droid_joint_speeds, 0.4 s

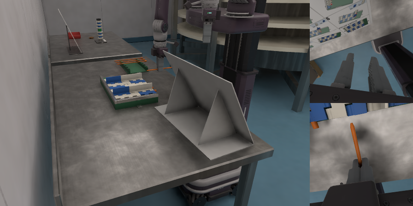R joints -29 43 41 88 0 7 29, 357 -25 103, 0 0 -100, 1 -100 0, 5. L joints 19 14 4 148 2 15 130, 269 258 311, -1 -1 -100, -49 -87 1, 30. Torso joints 912. Base. Camera 857 1133 520, -34 -83 -44, -93 38 0

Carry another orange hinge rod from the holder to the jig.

[-0.05, 0.09, -0.01, -0.08, 0.00, 0.00, 0.05, 1.00, 0.00, 0.00, 0.00, 0.00, 0.00, 0.00, 0.00, 0.68, 0.000, 0.000, 0.000, 0.000]
